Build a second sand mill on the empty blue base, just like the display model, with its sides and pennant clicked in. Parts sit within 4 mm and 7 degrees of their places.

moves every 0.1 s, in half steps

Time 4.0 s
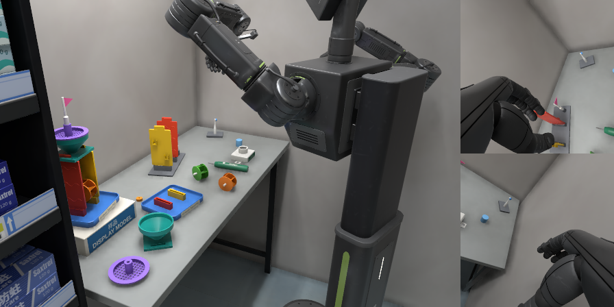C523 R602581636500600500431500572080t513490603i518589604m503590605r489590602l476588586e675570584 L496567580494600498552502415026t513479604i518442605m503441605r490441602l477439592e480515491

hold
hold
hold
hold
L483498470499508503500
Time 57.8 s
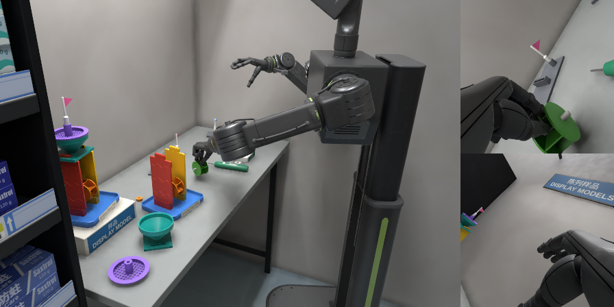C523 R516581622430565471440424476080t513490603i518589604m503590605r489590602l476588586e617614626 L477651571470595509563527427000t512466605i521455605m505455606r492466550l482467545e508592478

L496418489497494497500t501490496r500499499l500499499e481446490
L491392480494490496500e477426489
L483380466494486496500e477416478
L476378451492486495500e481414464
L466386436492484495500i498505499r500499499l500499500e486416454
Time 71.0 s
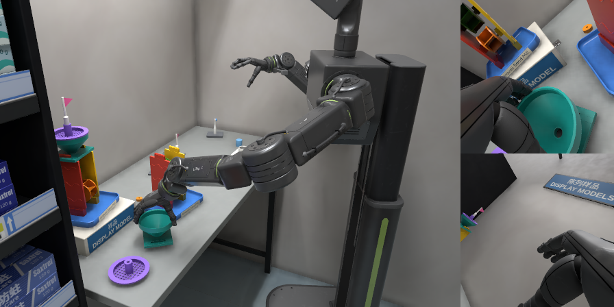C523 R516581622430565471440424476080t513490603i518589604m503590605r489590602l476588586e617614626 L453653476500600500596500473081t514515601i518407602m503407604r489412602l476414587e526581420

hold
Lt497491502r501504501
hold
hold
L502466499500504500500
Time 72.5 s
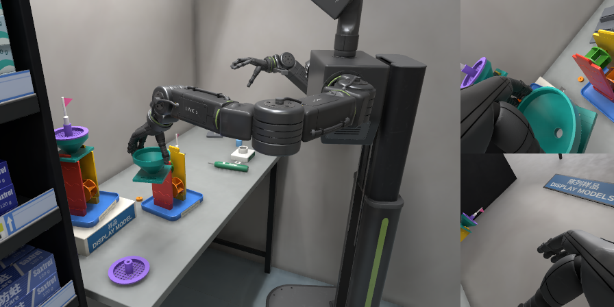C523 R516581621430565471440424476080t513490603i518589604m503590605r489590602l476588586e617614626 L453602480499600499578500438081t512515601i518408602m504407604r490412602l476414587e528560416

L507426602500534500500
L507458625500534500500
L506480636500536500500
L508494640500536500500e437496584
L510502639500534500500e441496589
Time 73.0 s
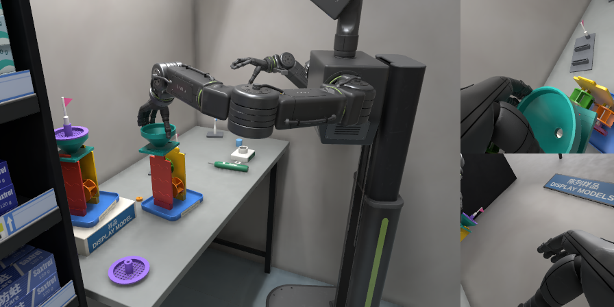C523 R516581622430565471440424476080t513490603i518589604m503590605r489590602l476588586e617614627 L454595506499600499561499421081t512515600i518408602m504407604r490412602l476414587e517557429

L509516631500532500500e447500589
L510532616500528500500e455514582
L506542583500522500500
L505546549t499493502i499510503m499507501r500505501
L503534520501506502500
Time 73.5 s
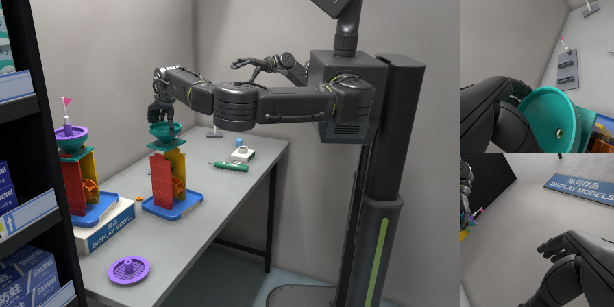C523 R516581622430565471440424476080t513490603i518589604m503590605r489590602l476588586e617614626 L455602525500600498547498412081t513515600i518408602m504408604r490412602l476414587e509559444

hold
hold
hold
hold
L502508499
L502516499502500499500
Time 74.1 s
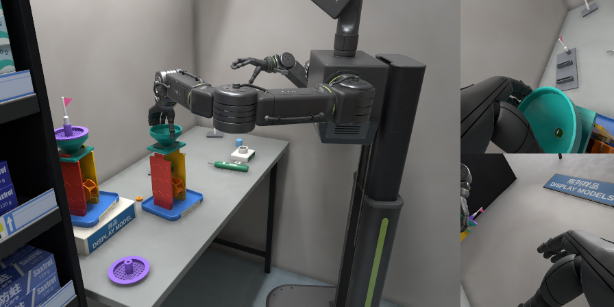C523 R516581622430565471440424476080t513490603i518589604m503590605r489590602l476588586e617614626 L455604526499600498547499412081t513515601i518408602m503408604r490412602l476414587e508560444

L502524499
L502526499
L502526499
L502524499
L503516497t497492502m501507502
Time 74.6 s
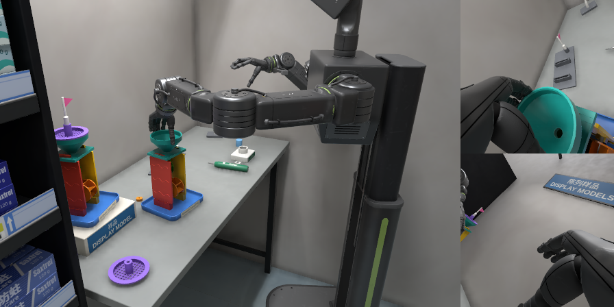C523 R516581622430565471440424476080t513490603i518589604m503590605r489590602l476588586e617614626 L455609526499600499547499411081t513515601i518408602m503408604r490412602l476414587e508563445

hold
L503502497
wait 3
Lt498494502i500508503m500505501r500504501
Lt499498500i500503501m500502500r500501500
Lt500500499i500499500m500499500r500499500
Lt500501499i500499499m500498499r500498500l500498499
Li500498499m500498499r500498500l500497498
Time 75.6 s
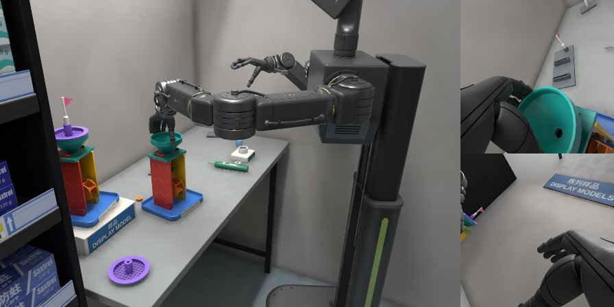C523 R516581622430565471440424476080t513490603i518589604m503590605r489590602l476588586e617614626 L455611526499600499547500412081t513518599i518406601m504406604r489411602l476413586e508564444

Lt499502499i500498498m500497498r500497500l500497498
Lt500504498i500494496m500493496r500493497l500493495
Lt500505497i500493496m500493495r500492495l500492494
Lt498503498i500496498l500492494
Lt500501499r500493496
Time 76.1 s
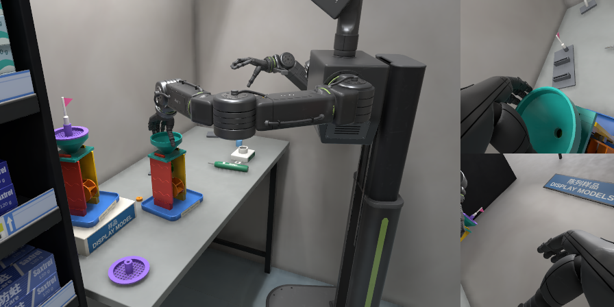C523 R516581622430565471440424476080t513490603i518589604m503590605r489590602l476588586e617614626 L455611526499600499547499412081t511522597i518399597m504398598r489402597l476403579e508564444

hold
Lr500497498l500499499
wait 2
L502484499
L502466499
L502454499
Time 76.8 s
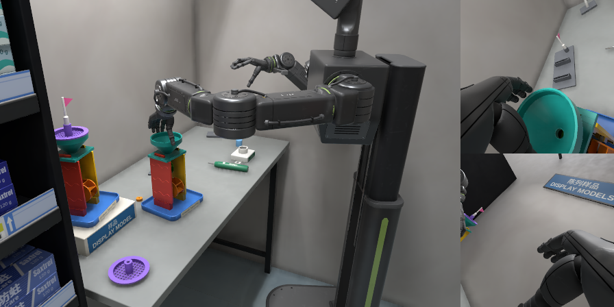C523 R516581622430565471440424476080t513490603i518589604m503590605r489590602l476588586e617614626 L455609526499600499547499412081t512522596i518399597m504398598r489398595l476402578e508563444

L504454499
L503466497
hold
L501492497
hold
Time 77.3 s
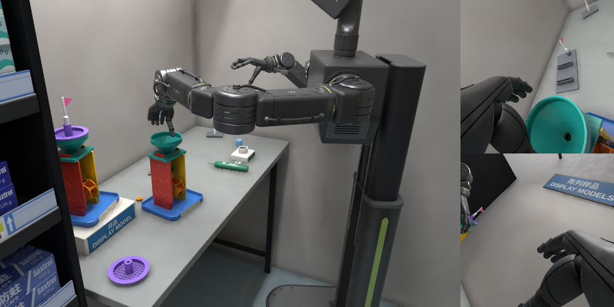C523 R516581622430565471440424476080t513490603i518589604m503590605r489590602l476588586e617614626 L455603526499600499547499412081t512522596i518399597m504398598r489398595l476402578e508561444

hold
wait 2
Lt500498501i500503502m500502501r500508503l500501500
Lt501494504i501507505m501506504r500536503l501517510
Lt501490506i502510506m501510506r501562483l504547507
Lt499490505i502509505m501510506r502556461l506560483
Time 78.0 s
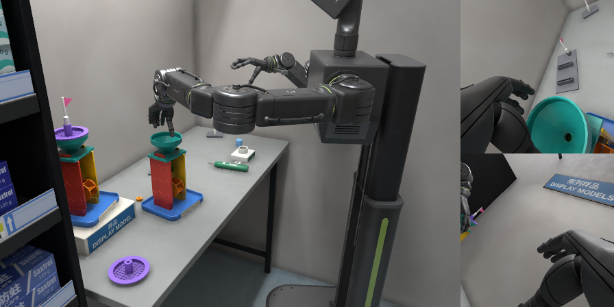C523 R516581622430565471440424476080t513490603i518589604m503590605r489590602l476588586e617614626 L455603526499600499547499411081t513517600i519405602m504403602r491437596l478423591e508560445

Lt500493503r500530463l504544461
Ll502516465
Lr501501492
hold
Lr500499497
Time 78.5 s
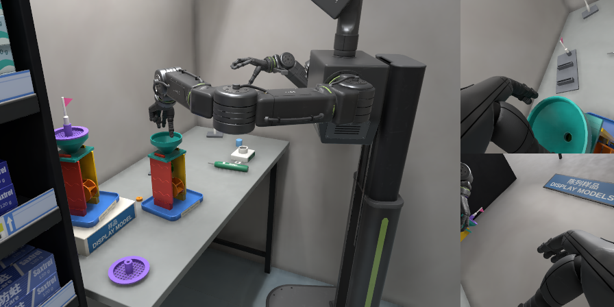C523 R516581622430565471440424476080t513490603i518589604m503590605r489590602l476588586e617614626 L455603526499600499547499411081t513510603i520411604m505410605r491467557l482467551e508561445

Lr500500499l500500499
Lr500500499
L503482497500498500500t500490501i500508501m500506500e502484499
L502452493500494500500t500484501i500513501m500512500
L499426473500486500500t500485501i500513500m500512500
L494416443500474500500t500487500i500511500m500512500
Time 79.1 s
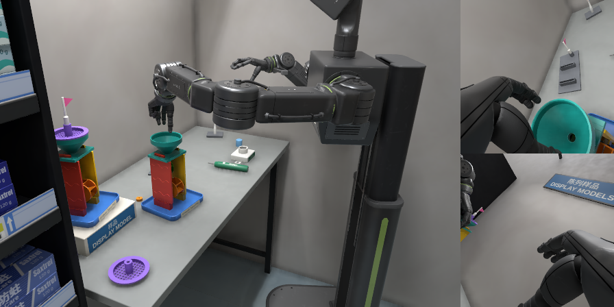C523 R516581622430565471440424476080t513490603i518589604m503590605r489590602l476588586e617614627 L455597525500600499549499413062t513496604i520423605m505421605r491467556l482467550e509557444

L490438412500466500500t500487500i500512500m500512500
L485478388500460500500t500494500i500512500m500512500
L482520375500458500500t500495500i500505500m500511500e543500425
L482548373500458500500t500497500i500504500m500505500
L482562375500458500500t499500500i500501500m500501500
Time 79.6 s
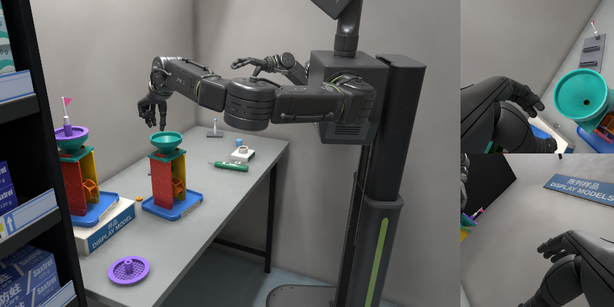C523 R516581622430565471440424476080t513490603i518589604m503590605r489590602l476588586e617614626 L451593504500600499570500429036t513485604i520436605m505437605r491467556l482467550e516554431

L483568376500458500500t500494499i499505499m500503499r500500499
L484570378500458500500t500499500i500501500m500502500r500499500
L484570378500458500500t500494499i500503499m500504499
L484570378500458500500t500501500i500499500m501500500
L484570378500456500500e539524460
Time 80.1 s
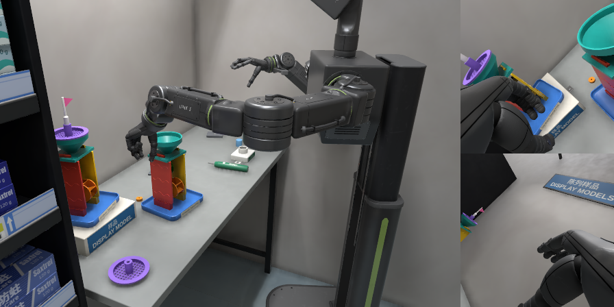C523 R516581622430565471440424476080t513490603i518589604m503590605r489590602l476588586e617614626 L447608480500600500588500453028t513481604i520440605m505440605r491466556l482467550e524560419

L484570378500456500500i500498501e535522466
L484570378500458500500e530520472
L485576382498458501500e526522478
L485582388498458501500
L487592398498458501500
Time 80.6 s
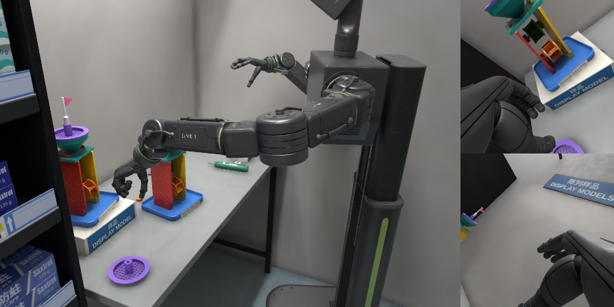C523 R516581621430565471440424476080t513490603i518589604m503590605r489590602l476588586e617614627 L444623455501600500598499481032t513483604i520438606m506439605r491466556l482467550e530565414

L487604411501458502500
L491612429501460502500
L494618447499462503500
L496608465498470501500
L498590482498478501500
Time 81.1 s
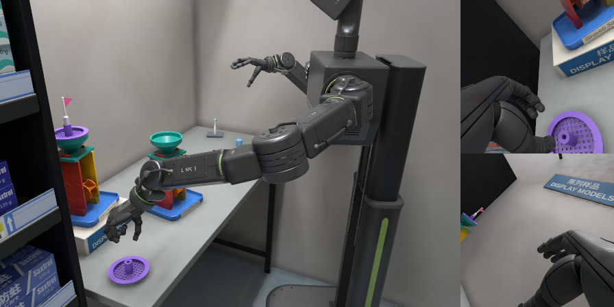C523 R516580621430565471440424475080t513490603i518589604m503590605r489590602l476588586e617614627 L441645441500600500600500508032t513483604i520438606m506439605r491466556l482467550e530574415

L499562492e484524521
hold
L502512499
hold
hold
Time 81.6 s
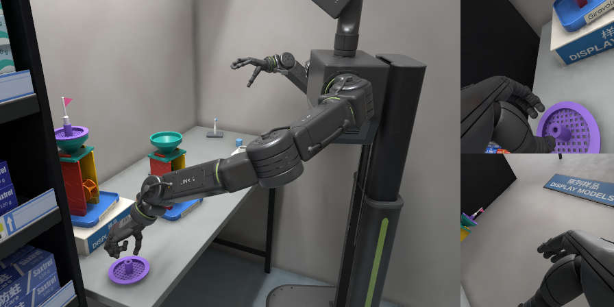C523 R516581621430565471440424476080t513490603i518589604m503590605r489590602l476588586e617614626 L441653440500600500599500513032t513483604i520438606m506439605r491466556l482467550e528577418

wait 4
L503498501
hold
hold
hold
L503520501
L504540501
L504554501
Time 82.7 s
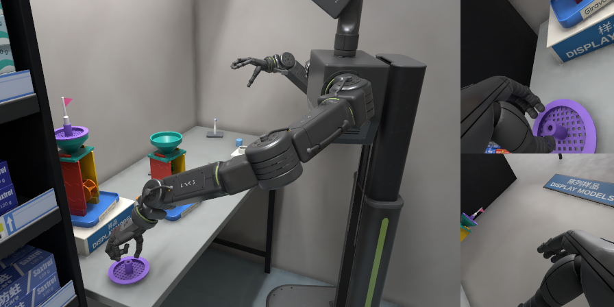C523 R516581622430565471440424476080t513490603i518589604m503590605r489590602l476588586e617614626 L441657440500600500599500513032t513483604i520438606m506439605r491466556l482467550e527579418

L502550499
L503536501
L502518499501500502500
hold
Lt500498501i500504500m500502501
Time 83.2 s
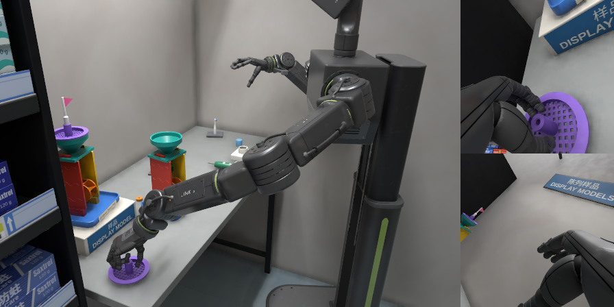C523 R516581622430565471440424476080t513490603i518589604m503590605r489590602l476588586e617614626 L441663440500600500599500513032t513483604i520438606m506439605r491466556l482467550e527582420

Lt500496501i500506500m500504501
Lt500495500i500506500m500505500
Lt500494500i500506500m500506500
Lt500495500i500506500m500506500
Lt500496500i500506500m500506500
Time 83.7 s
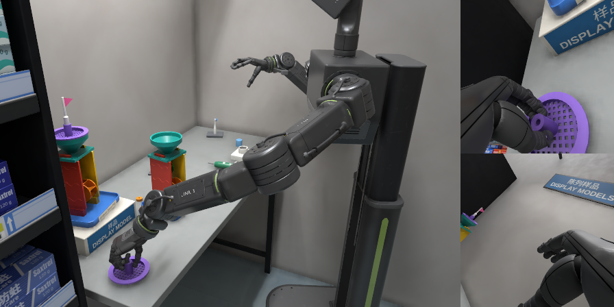C523 R516581622430565471440424476080t513490603i518589604m503590605r489590602l476588586e617614626 L441663440500600500599500513017t513476605i520447606m506447606r491466556l482467550e527582420

Lt500495500i500506500m500506500
Lt500499499i500502499m500502499
Lt500493498i499503498m499502498r500500499
Lt501490497i499504498m499503498r500500497l501500498
L503498501
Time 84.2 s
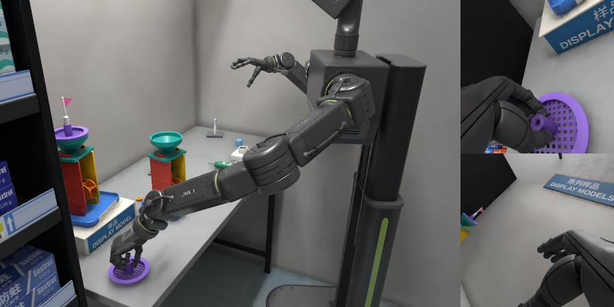C523 R516581621430565471440424476080t513490603i518589604m503590605r489590602l476588586e617614626 L441663440500600500599500513014t512475604i520449605m505449605r491466554l482467549e527582420

L503488501l501500498
L503478501t501492498r500500498l501500498
L502470499r500500498
L502470499
L502478499r500500498l500500498
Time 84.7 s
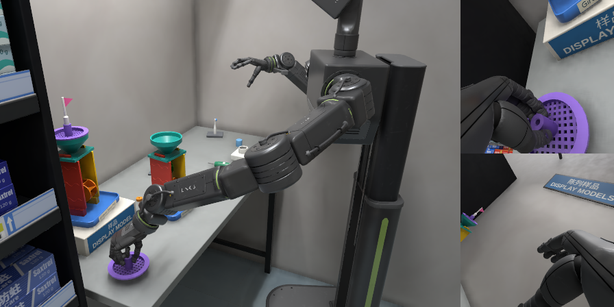C523 R516581621430565471440424476080t513490603i518589604m503590605r489590602l476588586e617614626 L441659440499600500599501514013t512475604i520449605m505449605r492466551l483467546e527581419

hold
hold
Lr500499498l500499499
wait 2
L503466503
L503430508
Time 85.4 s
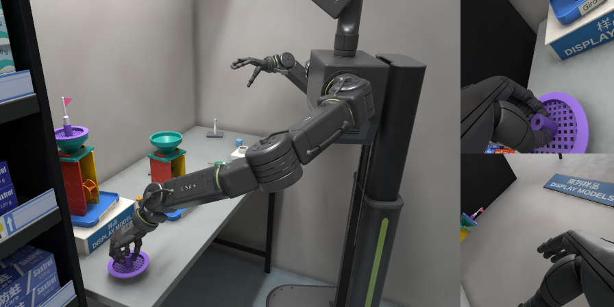C523 R516581621430565471440424476080t513490603i518589604m503590605r489590602l476588586e617614626 L441657440500600500599500514013t512475604i520449605m505449605r492465549l482466544e528580418

L504394522e510452480
L508378535502502499500e512442479
L511374554502504499500
L512376570
L514386586500506500500
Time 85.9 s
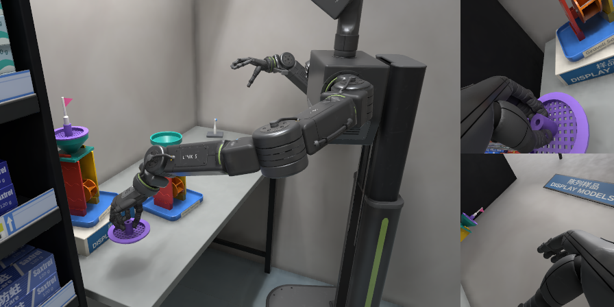C523 R516581621430565471440424476080t513490603i518589604m503590605r489590602l476588586e617614626 L442634448499600501599501512013t512475604i520449605m505449605r492465549l482466544e530570415

L516394598
L519402606500506500500
L519408612e468464531
L521412616500506500500e459464540
L519414617e459460545
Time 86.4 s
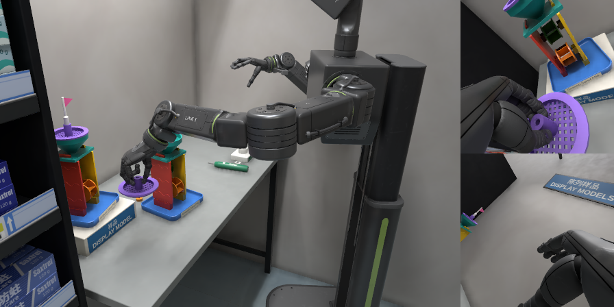C523 R516581622430565471440424476080t513490603i518589604m503590605r489590602l476588586e617614626 L446615469499600500600501509013t512475604i520449605m505449605r492465549l482466544e525563419

L519416617500504500500e458460549
L521416616502504499500e457450558
L521416618502506499500e460430566
L521416618e466404576
L521416618500506500500e472390587
